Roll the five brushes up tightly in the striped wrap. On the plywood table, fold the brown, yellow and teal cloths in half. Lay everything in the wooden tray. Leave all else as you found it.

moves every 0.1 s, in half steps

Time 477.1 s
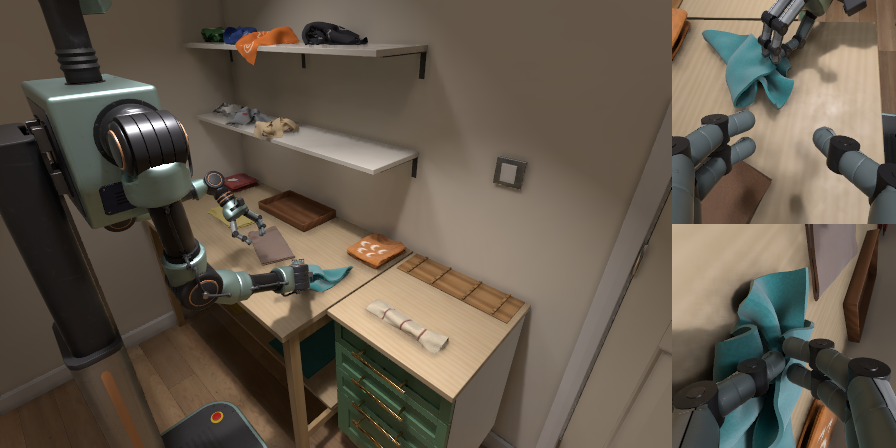C528 R464687512490554583494416554000t500492643i512507645m488509645e422619411 L424661532560573467439515422044t500531646i512470647m488470647e331618497

R500488479t500487502i500510501m500510501
R501486475498504504500i500508501m500507501
R505480469495508512500t500495500i500506500m500505500
R505474463495510518500t500495500i500507500m500505500
R505472461495512521500m500504500
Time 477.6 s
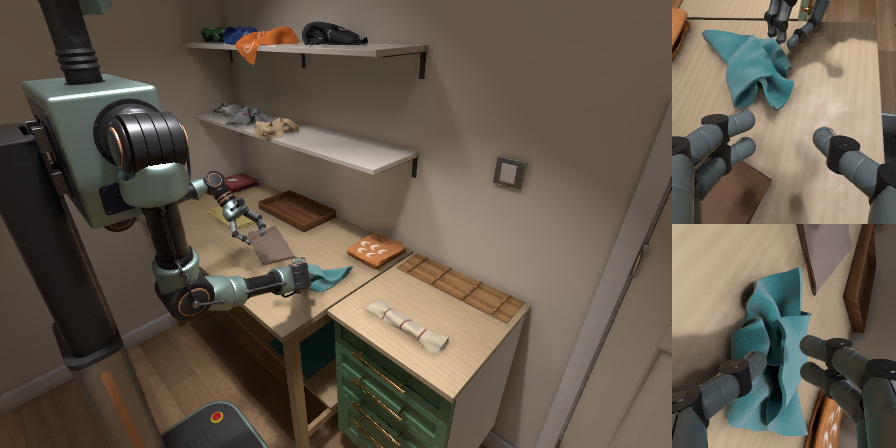C528 R465682503489556582506418557026t500477645i512521646m488521646e419620404 L424661532560573467439515422044t500531646i512470647m488470647e331618497

R505472461493512522500t500496500i500505500m500505500
R505470463493512522500
R503476468495510518500t500498500m500503500
R503484476496508514500
R501490486
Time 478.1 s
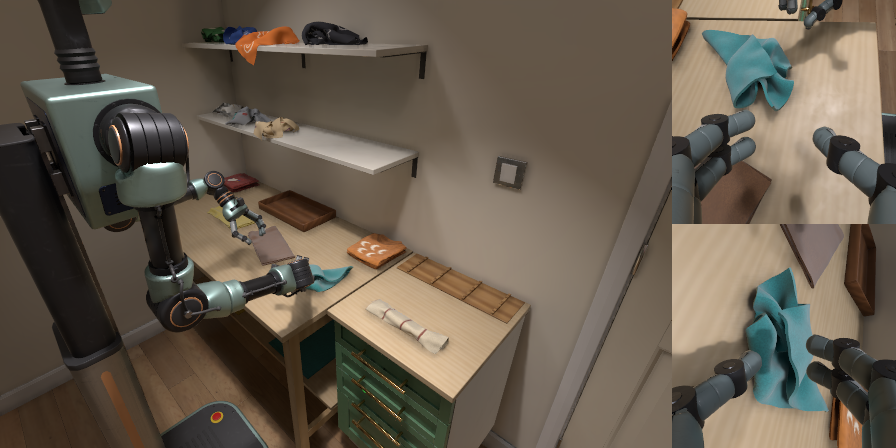C528 R466676495487559580524424560034t500474645i512525646m488525647e419620396 L424661532560573467439515422044t500531646i512470647m488470647e331618497

R500494494500502503500
hold
R499498499
hold
L500500497500498500500
L500502497499496501500
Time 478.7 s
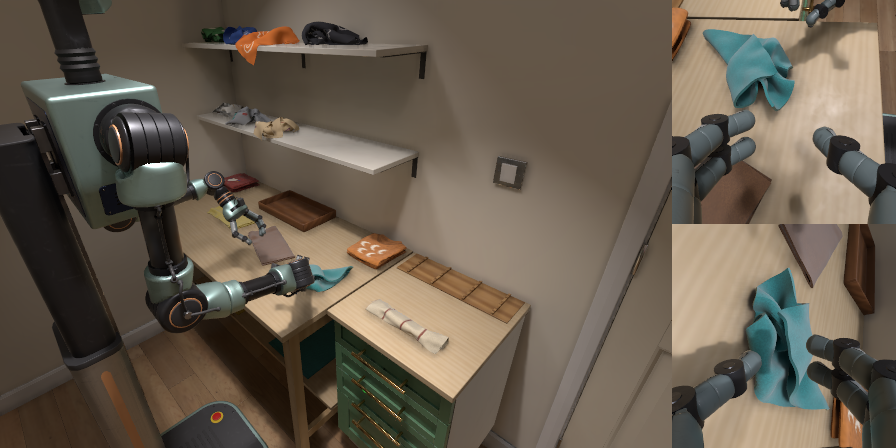C528 R466676495487559580525424560034t500474645i512525646m488525647e419619395 L425661532560573467440515422044t500531646i512470647m488470647e331618497

L503508497496490501500t500498500i500502500m500502500
L507516496493482501500t500494499i500505499m500505499
L510520494493478501500t500498500i500502500m500502500
L515522492494478502500t500490497i500508498m500508498
L517526493493476504500t500499500i500501500m500501500
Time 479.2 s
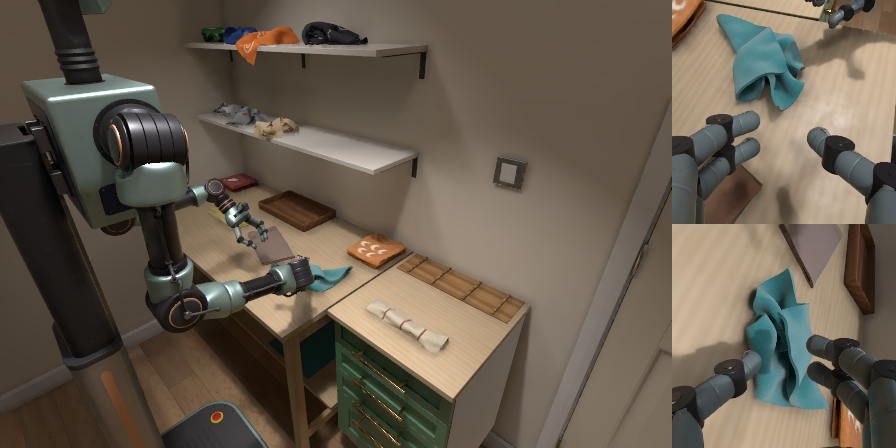C528 R466676495487559580525424560034t500474645i512525646m488525647e419619395 L428666531564572474454508411032t500524644i512476646m488476646e332619493

L520530493491476502500t500492498i500506499m500506499
L525534492491476502500t500502501i500499501m500499501
L529540490494478502500t500494499i500505499m500505499
L533544489496482501500t500501502i500500501m500501501
L536544489496488501500t500497500i500503500m500503500
